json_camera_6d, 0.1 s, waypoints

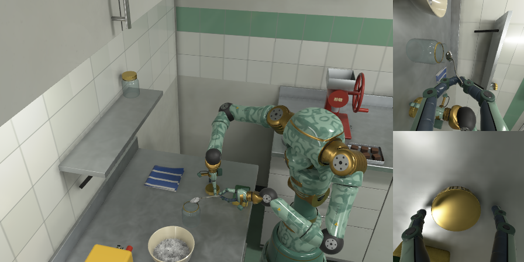R 70 250 1638, 1 84 55, -20 -53 82, 83, tips 0 -49 96, 0 49 97. L 92 238 1386, -95 1 31, -17 -85 -50, 0, tips 0 4 96, 0 -5 96. Camera 1118, -1 -84 -55
{"right": {"position": [0.070, 0.250, 1.638], "rotation": [-0.980, 0.114, -0.163, -0.199, -0.533, 0.822], "gripper": 0.083, "thumb": [0.000, -0.049, 0.096], "index": [0.000, 0.049, 0.097]}, "left": {"position": [0.092, 0.238, 1.386], "rotation": [-0.261, 0.531, -0.806, -0.175, -0.847, -0.501], "gripper": 0.000, "thumb": [0.000, 0.004, 0.096], "index": [0.000, -0.005, 0.096]}}

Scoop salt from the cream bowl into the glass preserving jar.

{"right": {"position": [0.070, 0.250, 1.638], "rotation": [-0.980, 0.112, -0.164, -0.199, -0.534, 0.822], "gripper": 0.083, "thumb": [0.000, -0.049, 0.096], "index": [0.000, 0.050, 0.097]}, "left": {"position": [0.083, 0.219, 1.377], "rotation": [-0.258, 0.536, -0.804, -0.422, -0.811, -0.406], "gripper": 0.000, "thumb": [0.000, -0.008, 0.089], "index": [0.000, 0.008, 0.090]}}
